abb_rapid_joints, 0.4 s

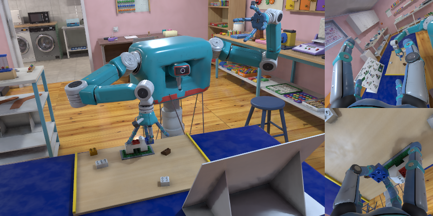R joints 41 74 -35 121 -98 95 64, 384 -350 108, 0 1 -100, -98 21 0, 25, tips 0 -19 122, 85 0 117, 0 19 122, -81 0 120. L joints 53 54 10 117 -62 67 -87, 390 187 518, 19 -98 -7, -96 -20 21, 126, tips 0 73 123, 73 0 123, 0 -73 123, -73 0 123. Torso joints 355. Base. Camera 1319 -799 658, -81 45 -37, 51 86 -6
T_ROB_R: MoveAbsJ [40.6,73.7,-35.4,121.3,-98.5,95.1,64.0], vmax, fine, tool0;
T_ROB_R: g_MoveTo 24.8;
T_ROB_R: Set_thumb [0.0,-19.2,122.0];
T_ROB_R: Set_index [85.1,0.0,117.5];
T_ROB_R: Set_middle [0.0,19.0,122.4];
T_ROB_R: Set_ring [-81.2,0.0,119.9];
T_ROB_L: MoveAbsJ [52.6,53.8,10.3,116.5,-62.4,66.8,-87.0], vmax, fine, tool0;
T_ROB_L: g_MoveTo 126.1;
T_ROB_L: Set_thumb [0.0,72.7,123.1];
T_ROB_L: Set_index [72.8,0.0,123.1];
T_ROB_L: Set_middle [0.0,-72.8,123.1];
T_ROB_L: Set_ring [-72.8,0.0,123.1];
Set_torso [355.3];
Set_base [0.0,0.0,0.0];

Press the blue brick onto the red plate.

T_ROB_R: MoveAbsJ [27.0,87.3,-26.1,133.3,-93.1,87.8,67.2], vmax, fine, tool0;
T_ROB_R: g_MoveTo 9.9;
T_ROB_R: Set_thumb [0.0,6.1,105.7];
T_ROB_R: Set_index [85.1,0.0,117.6];
T_ROB_R: Set_middle [0.0,-16.3,96.8];
T_ROB_R: Set_ring [-85.8,0.0,116.6];
